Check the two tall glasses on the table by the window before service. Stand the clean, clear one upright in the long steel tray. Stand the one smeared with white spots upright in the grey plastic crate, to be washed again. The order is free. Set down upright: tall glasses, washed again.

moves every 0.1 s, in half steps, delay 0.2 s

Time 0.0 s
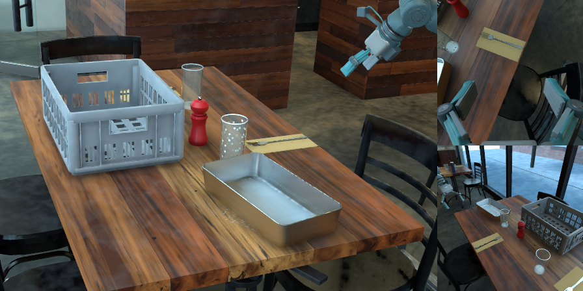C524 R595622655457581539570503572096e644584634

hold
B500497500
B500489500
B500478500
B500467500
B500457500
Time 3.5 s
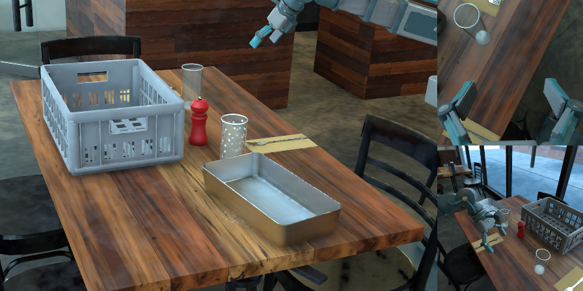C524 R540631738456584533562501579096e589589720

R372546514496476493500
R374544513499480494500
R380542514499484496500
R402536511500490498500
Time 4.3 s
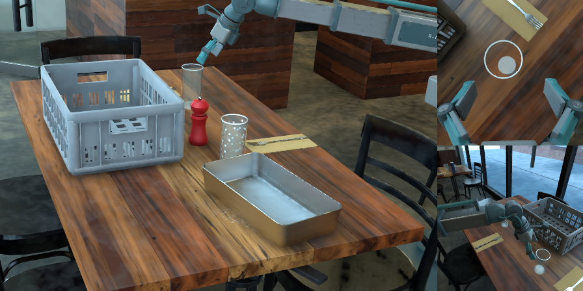C524 R500645743457588521543500590096e549598729

hold
hold
hold
R492514502
R484530503
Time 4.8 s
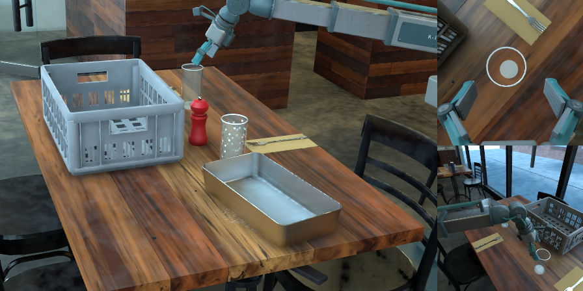C524 R497646743457588520542500591096e547599730

R475550506502498500500
R471560508
R469566509
R471564508
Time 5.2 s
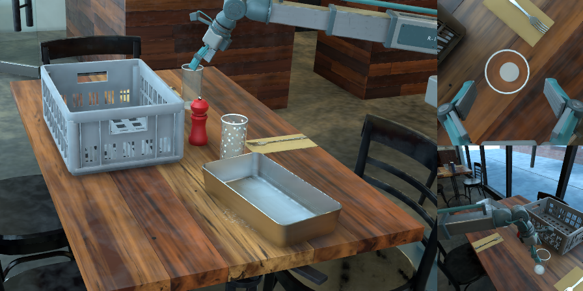C524 R495652744457588520542500591096e545602731

R475554508
R481540506
R489522505
R496510501
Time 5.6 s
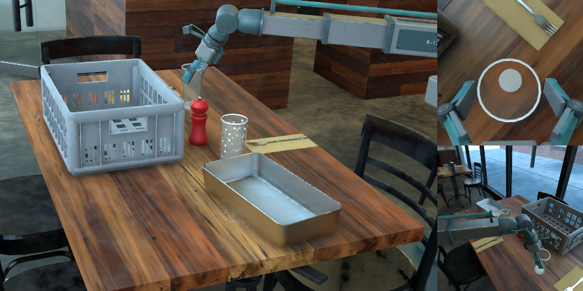C524 R490662745457588520542500591096e540612732

R500502500
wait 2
R500500500500500500460
R500500500500500500460
R500500500500500500460
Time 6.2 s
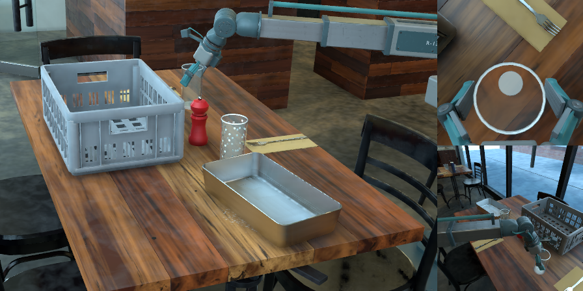C524 R489664745457588520542500591096e538614732

R500500500500500500460
R500500500500500500467
hold
hold
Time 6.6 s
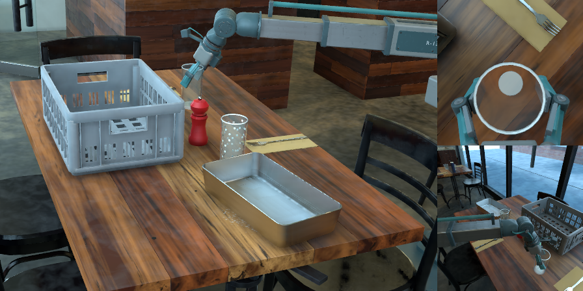C524 R489664745457588520542500591068e539614732

hold
R500496500
R500476498
R501450494
R506418480500498500500
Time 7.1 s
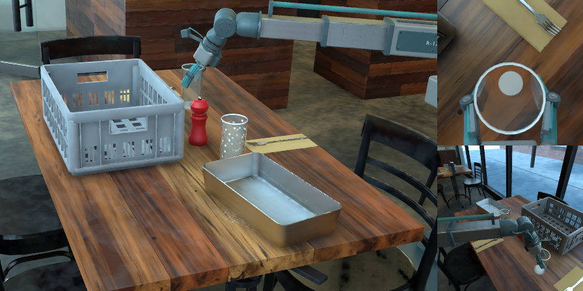C524 R489664745457588520542500591062e539614732

R510396463500496500500
R518390441500492500500
R523398419500490500500
R529416401500488500500
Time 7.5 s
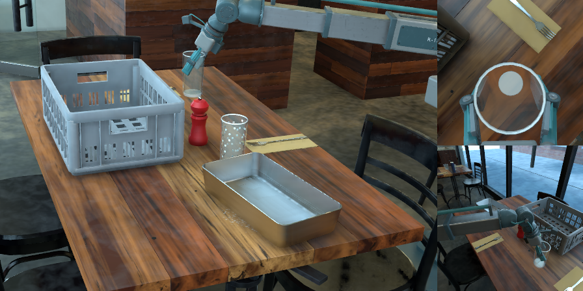C524 R490650742457588520540500592062e539604730

R531430391500486500500
R534440384500484500500
R533446380498484500500
R535448380498484500500
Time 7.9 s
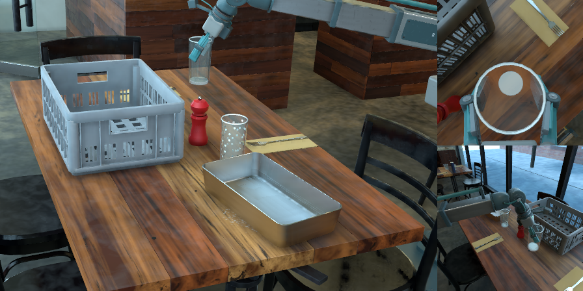C524 R495636725455588516533499594062e544591718

R535450380498484500500
R535450380500482500500
R534450378500482500500
R534452378500482500500
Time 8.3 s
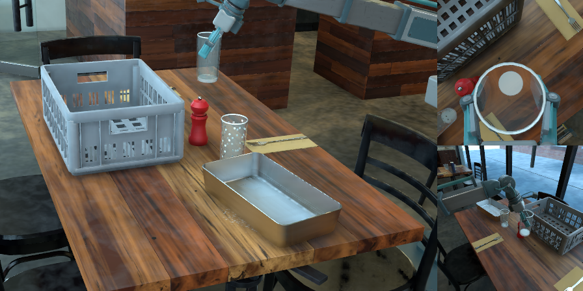C524 R501627704454588511524500597062e551583702

R536456377500482500500
R536462375500482500500
R537470373500482500500
R537476371498482500500
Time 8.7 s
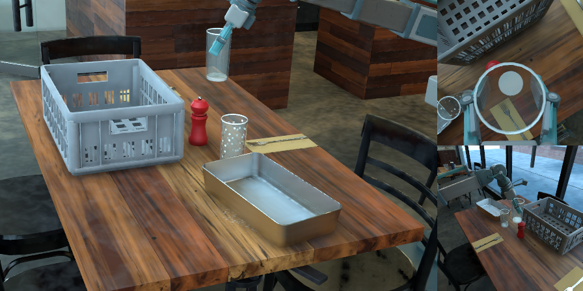C524 R507619683453588507514500599062e556576686

R537484371498482500500
R537492371498480500500
R537500369500480500500
R537508369500480500500
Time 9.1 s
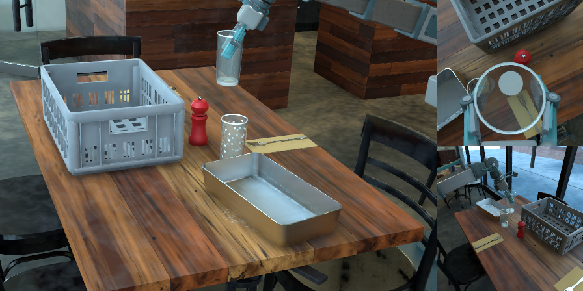C524 R513615661452588501503500600062e562572670

R537516371500482500500
R537524373500482500500
R538532375500482500500
R536538375500482500500
